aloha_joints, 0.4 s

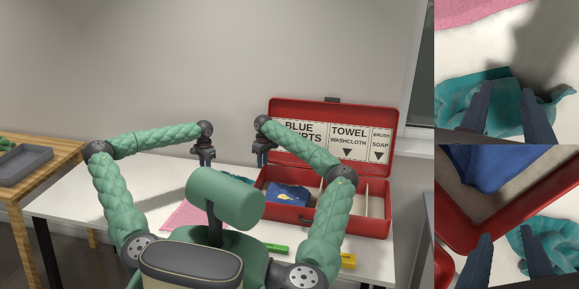R joints 97 11 -88 64 95 -95 -13, 943 72 145, 0 0 -100, -92 40 0, 32. L joints 112 48 -110 91 104 -86 10, 851 329 128, 0 0 -100, 51 86 0, 32. Torso joints 454. Base. Camera -824 -317 1146, 85 29 -44, 32 -95 -3
[1.947, 0.838, -1.927, 1.595, 1.811, -1.492, 0.169, 0.29, 1.694, 0.188, -1.543, 1.111, 1.651, -1.661, -0.229, 0.29, 0.454, 0.000, 0.000, 0.000]

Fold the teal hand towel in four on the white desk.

[1.935, 0.823, -1.944, 1.601, 1.809, -1.461, 0.439, 0.29, 1.679, 0.121, -1.532, 1.037, 1.632, -1.659, -0.505, 0.29, 0.459, 0.000, 0.000, 0.000]
